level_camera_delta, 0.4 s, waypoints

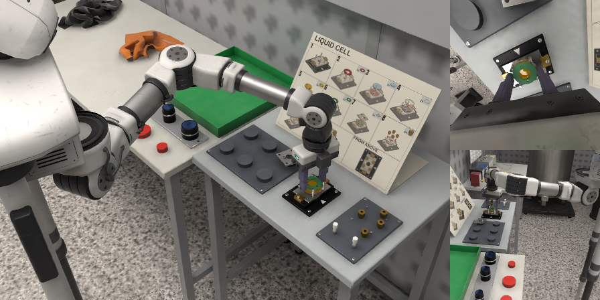R 188 949 991, 0 100 0, 88 0 48, 49. Base. Camera 1006, -3 64 76, 100 4 0

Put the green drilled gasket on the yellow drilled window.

R500506500500500500498 B500500500
